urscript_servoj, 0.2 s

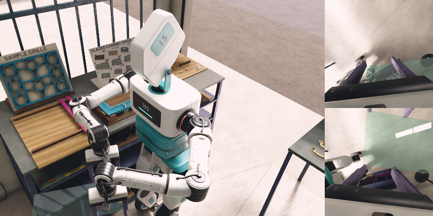R joints 84 1 -74 85 83 -104 18, 417 66 128, 0 3 -100, 90 -43 -2, 95. L joints 96 45 -88 91 96 -96 -69, 497 236 134, -2 -2 -100, 90 -43 -1, 95. Torso joints 372. Base. Camera 763 784 1123, -53 -58 -61, -76 65 4
servoj([1.4679, 0.0130, -1.2892, 1.4816, 1.4470, -1.8121, 0.3118]) # right
rq_move(66) # right
servoj([1.6733, 0.7787, -1.5387, 1.5896, 1.6759, -1.6749, -1.1966]) # left
rq_move(66) # left
set_torso([0.372])
set_base([0.000, 0.000, 0.0000])

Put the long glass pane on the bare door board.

servoj([1.4703, 0.0105, -1.2823, 1.4971, 1.4183, -1.7663, 0.3035]) # right
rq_move(65) # right
servoj([1.6624, 0.7744, -1.5232, 1.5995, 1.7209, -1.6557, -1.2136]) # left
set_base([0.009, 0.000, 0.0000])
